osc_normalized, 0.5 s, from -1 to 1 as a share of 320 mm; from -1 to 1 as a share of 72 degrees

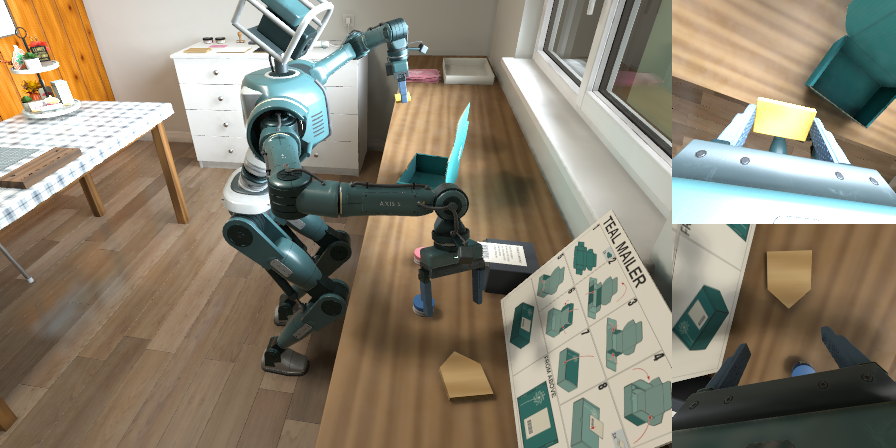R 438 -626 90, 9 -30 -95, -94 -34 2, 99. L 401 201 254, 17 0 -98, 1 -100 0, 74. Base. Camera 256 -1241 694, -6 83 -56, 100 5 -4

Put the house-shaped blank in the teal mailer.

[0.014, -0.212, -0.038, -0.013, -0.012, -0.154, -0.81, 0.000, 0.000, 0.000, 0.000, 0.000, 0.000, -0.17, 0.000, 0.000, 0.000]
